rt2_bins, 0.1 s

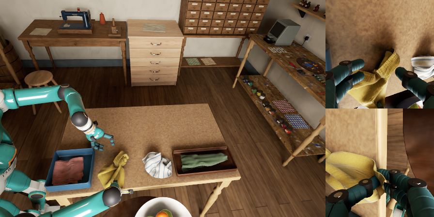R 653 -145 16, -2 47 -88, 5 -88 -47, 0, tips 0 -6 142, 12 3 144, -12 3 144. L 600 66 113, 41 -2 -91, 91 1 41, 50, tips 0 34 145, 12 -33 147, -12 -33 146. Base. Camera 764 -577 1000, 14 71 -69, 99 -13 7

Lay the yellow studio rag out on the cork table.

0 128 129 130 128 128 128 255 128 128 128 128 128 128 128 128 128 129 129 128 124 124 128 159 128 126 128 128 129 128 128 130 128 128 128 128
